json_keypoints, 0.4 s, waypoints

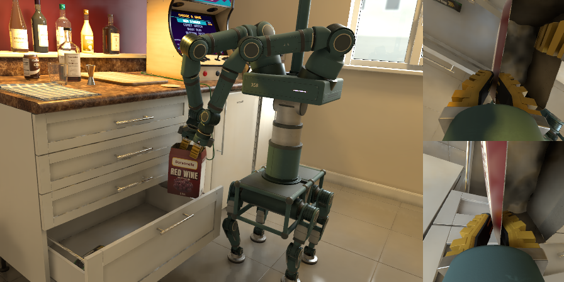R 311 -416 426, 21 -24 -95, 88 46 8, 3. L 366 -301 439, 12 -31 -94, -93 -36 0, 1. Camera 1549 598 936, -79 -54 -28, -58 81 6
{"right": {"points": [285.8, -386.6, 540.1, 300.4, -420.8, 425.4, 320.6, -410.2, 427.1]}, "left": {"points": [351.2, -263.3, 552.6, 355.9, -304.3, 439.4, 375.2, -296.8, 439.4]}}

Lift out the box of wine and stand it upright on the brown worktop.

{"right": {"points": [286.2, -384.2, 579.3, 303.2, -417.4, 464.8, 320.8, -408.0, 466.4]}, "left": {"points": [351.6, -265.6, 592.3, 356.7, -307.7, 479.6, 375.7, -300.4, 479.6]}}
